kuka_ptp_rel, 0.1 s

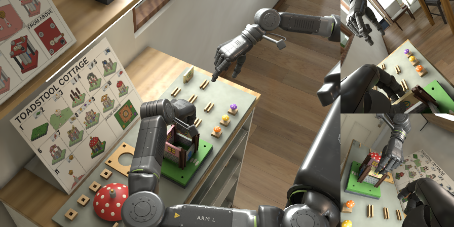R joints 63 76 -56 110 120 -53 -43, 427 -247 1041, 13 29 -95, 41 86 31, 51, tips 15 1 124, 15 91 125, 6 43 74, -10 40 66, -21 39 59. L joints 87 28 -87 93 109 -52 -36, 448 -37 985, 1 -12 -99, 4 99 -12, 2, tips 15 -36 124, 24 -55 125, 6 -53 126, -10 -43 57, -22 -41 52. Torso joints 309. Base. Camera 41 686 2014, 35 -55 -76, -84 -54 0

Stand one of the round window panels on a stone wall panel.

R: GRIP(50.9)
L: PTP_REL {A1 -0.30, A2 0.06, A3 -0.06, A4 0.00, A5 -0.16, A6 0.15, A7 -0.16}
L: GRIP(0.0)
